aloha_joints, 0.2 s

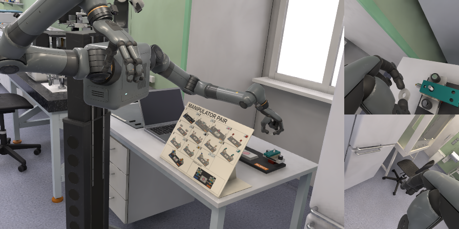R joints 109 142 -75 112 -73 88 -173, 339 -448 531, 0 0 -100, 98 -19 0, 96, tips 17 -13 122, 29 106 123, 6 107 125, -18 107 121. L joints 26 53 -26 90 29 -70 54, 650 406 146, -2 0 -100, -90 -44 2, 9, tips 18 -28 108, 25 -61 109, 6 -45 63, -14 -43 57. Torso joints 680. Base. Camera 821 -1219 715, -37 88 -31, 91 41 7
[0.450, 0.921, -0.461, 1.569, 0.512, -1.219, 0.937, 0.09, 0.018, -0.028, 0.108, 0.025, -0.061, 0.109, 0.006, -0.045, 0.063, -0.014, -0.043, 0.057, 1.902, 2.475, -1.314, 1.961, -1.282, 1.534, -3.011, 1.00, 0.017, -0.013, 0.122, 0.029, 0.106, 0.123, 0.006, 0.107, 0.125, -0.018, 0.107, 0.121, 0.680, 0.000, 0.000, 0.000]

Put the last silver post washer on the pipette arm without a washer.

[0.522, 0.816, -0.540, 1.421, 0.441, -1.152, 0.961, 0.00, 0.019, -0.033, 0.105, 0.024, -0.055, 0.106, 0.006, -0.045, 0.063, -0.013, -0.043, 0.057, 1.903, 2.476, -1.312, 1.962, -1.281, 1.536, -3.011, 1.00, 0.017, -0.013, 0.122, 0.029, 0.106, 0.124, 0.006, 0.107, 0.125, -0.018, 0.107, 0.121, 0.680, 0.000, 0.000, 0.000]
